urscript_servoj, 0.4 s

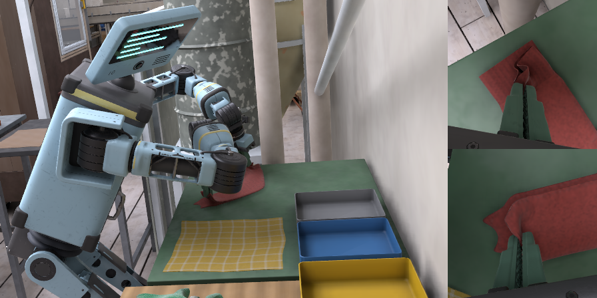R joints 103 7 -87 113 76 -97 -13, 339 40 37, -1 1 -100, 88 47 -1, 3. L joints 128 53 -115 119 67 -79 110, 495 293 38, 26 22 -94, 63 -78 -1, 2. Torso joints 376. Base. Camera 322 -1675 720, 5 95 -30, 99 -8 -9
servoj([1.7908, 0.1272, -1.5123, 1.9788, 1.3198, -1.6916, -0.2345]) # right
rq_move(247) # right
servoj([2.2396, 0.9194, -2.0000, 2.0745, 1.1619, -1.3729, 1.9128]) # left
rq_move(250) # left
set_torso([0.376])
set_base([0.000, 0.000, 0.0000])

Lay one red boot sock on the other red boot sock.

servoj([1.7607, 0.1322, -1.5389, 2.0266, 1.2948, -1.6865, -0.1909]) # right
rq_move(162) # right
servoj([2.2160, 0.9659, -2.0121, 2.1205, 1.1303, -1.3689, 1.9353]) # left
rq_move(162) # left
set_base([0.000, 0.000, 0.0001])
